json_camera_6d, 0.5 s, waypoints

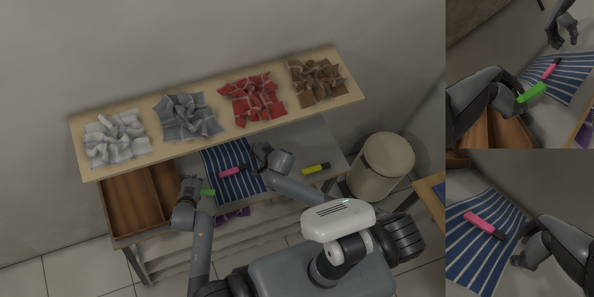R 131 54 1629, -3 49 87, -35 -82 45, 38, tips 17 19 123, 26 74 125, 6 74 124, -15 74 121. L -90 148 1545, 2 18 98, -9 98 -18, 19, tips 17 -29 123, 25 -64 124, 6 -65 124, -14 -64 121. Base. Camera 1501, 3 -48 -88
{"right": {"position": [0.131, 0.054, 1.629], "rotation": [-0.937, 0.289, -0.194, -0.347, -0.825, 0.446], "gripper": 0.038, "thumb": [0.017, 0.019, 0.123], "index": [0.026, 0.074, 0.125], "middle": [0.006, 0.074, 0.124], "ring": [-0.015, 0.074, 0.121]}, "left": {"position": [-0.090, 0.148, 1.545], "rotation": [0.995, 0.089, -0.036, -0.094, 0.980, -0.177], "gripper": 0.019, "thumb": [0.017, -0.029, 0.123], "index": [0.025, -0.064, 0.124], "middle": [0.006, -0.065, 0.124], "ring": [-0.014, -0.064, 0.121]}, "base": [0.000, 0.000, 0.000]}

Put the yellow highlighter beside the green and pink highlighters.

{"right": {"position": [0.331, 0.061, 1.643], "rotation": [-0.950, 0.257, -0.175, -0.310, -0.836, 0.454], "gripper": 0.039, "thumb": [0.017, 0.019, 0.123], "index": [0.026, 0.074, 0.125], "middle": [0.006, 0.074, 0.124], "ring": [-0.015, 0.074, 0.121]}, "left": {"position": [-0.090, 0.147, 1.545], "rotation": [0.995, 0.089, -0.036, -0.094, 0.980, -0.177], "gripper": 0.004, "thumb": [0.016, -0.038, 0.121], "index": [0.025, -0.059, 0.123], "middle": [0.006, -0.063, 0.123], "ring": [-0.014, -0.062, 0.120]}, "base": [0.000, 0.000, 0.000]}
